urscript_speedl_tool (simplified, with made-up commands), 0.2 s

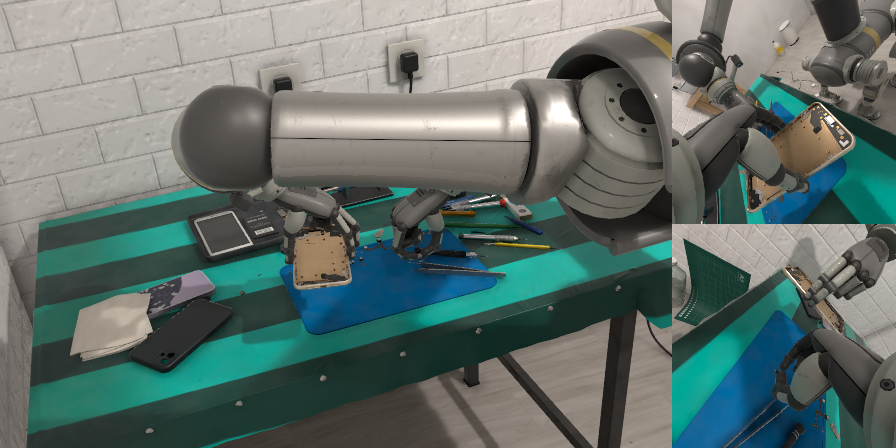R 65 585 928, 0 100 -1, -97 0 -26, 0, tips 14 28 91, 15 46 92, 6 36 58, -9 34 52, -18 34 47. L -74 526 869, 0 100 0, -100 0 -9, 72, tips 12 4 104, 19 -80 105, 6 -81 105, -8 -36 47, -18 -35 42. Camera 636, -5 48 87, 100 10 0

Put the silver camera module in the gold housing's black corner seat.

right: speedl(in_tool([-0.026, -0.071, -0.168, 0.00, 0.09, 0.23]), a=5)
right: rq_move(254)
right: set_thumb([0.000, 0.000, 0.000])
right: set_index([0.000, 0.000, 0.000])
right: set_middle([0.000, 0.000, 0.000])
right: set_ring([0.000, 0.000, 0.000])
right: set_little([0.000, 0.000, 0.000])
left: speedl(in_tool([0.031, -0.139, -0.022, -0.01, -0.01, 0.08]), a=5)
left: rq_move(72)
left: set_thumb([0.000, 0.000, 0.000])
left: set_index([0.000, 0.000, 0.000])
left: set_middle([0.000, 0.000, 0.000])
left: set_ring([0.000, 0.000, 0.000])
left: set_little([0.000, 0.000, 0.000])
